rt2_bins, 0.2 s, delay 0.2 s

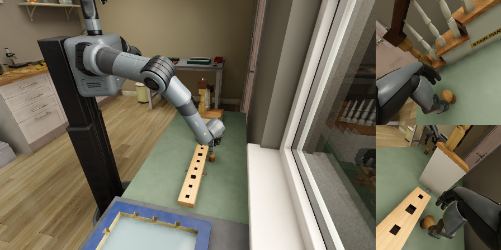R 574 -164 88, 0 1 -100, 33 94 1, 56, tips 17 11 124, 27 83 125, 6 83 124, -13 40 67. L 487 382 79, 1 0 -100, -100 8 -1, 56, tips 17 -11 123, 27 -83 125, 6 -83 124, -13 -40 67. Base. Camera 391 -958 703, 6 86 -50, 100 -8 -2

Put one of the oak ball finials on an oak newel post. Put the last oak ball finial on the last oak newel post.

0 128 128 128 128 128 128 106 128 128 128 128 128 128 128 128 128 128 128 128 128 128 128 128 128 128 105 128 128 128 128 128 128 128 128 128 128 128 128 128 128 128
